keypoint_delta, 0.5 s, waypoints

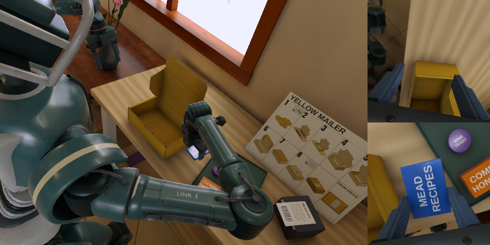R 166 662 506, 18 98 11, 59 -2 -81, 54. L -195 559 814, 29 95 -9, 73 -17 66, 70. Base. Camera 773, 13 71 69, 98 -18 0

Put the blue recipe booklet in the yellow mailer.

R396506576499501489493501518 L500500500 B500500500
